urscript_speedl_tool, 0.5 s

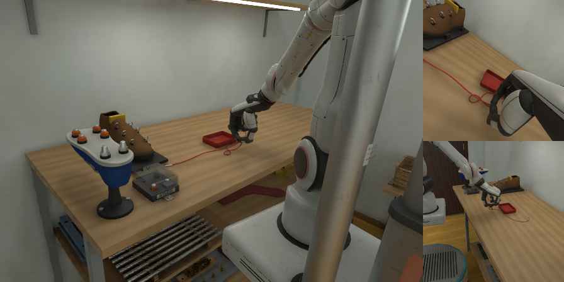R 129 406 1008, -1 100 0, -59 -1 81, 0, tips 24 57 155, 27 74 157, 9 63 91, -14 60 82, -31 59 74. Base. Camera 445, 2 37 93, 100 -4 0

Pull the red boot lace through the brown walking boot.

speedl(in_tool([-0.120, -0.020, 0.012, 0.00, 0.00, 0.00]), a=5)
rq_move(255)
set_thumb([0.000, 0.000, 0.000])
set_index([0.000, 0.000, 0.000])
set_middle([0.000, 0.000, 0.000])
set_ring([0.000, 0.000, 0.000])
set_little([0.000, 0.000, 0.000])
set_base([0.000, 0.000, 0.000])
